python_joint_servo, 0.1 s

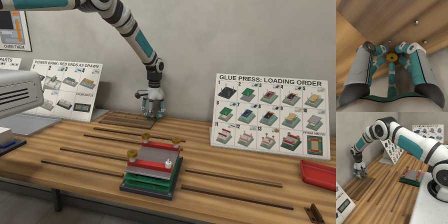R joints 19 67 62 0 50 -19, 704 -219 23, 0 0 -100, 100 -1 0, 36, tips 0 -26 146, 25 -8 147, 15 21 146, -15 21 146, -25 -8 147. Torso joints 737. Base. Camera -199 -474 361, 93 19 -32, 21 -98 4
arm.servo_j([0.329, 1.177, 1.083, 0.001, 0.877, -0.324])
arm.gripper.move(0.036)
arm.move_thumb(0.000, -0.026, 0.146)
arm.move_index(0.025, -0.008, 0.147)
arm.move_middle(0.015, 0.021, 0.146)
arm.move_ring(-0.015, 0.021, 0.146)
arm.move_little(-0.025, -0.008, 0.147)
torso.move(0.737)
base.move(0.000, 0.000, 0.000)

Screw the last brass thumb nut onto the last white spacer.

arm.servo_j([0.329, 1.176, 1.084, 0.001, 0.876, -0.324])
arm.gripper.move(0.030)
arm.move_thumb(0.000, -0.022, 0.146)
arm.move_index(0.020, -0.006, 0.147)
arm.move_middle(0.012, 0.017, 0.146)
arm.move_ring(-0.012, 0.018, 0.146)
arm.move_little(-0.020, -0.007, 0.147)
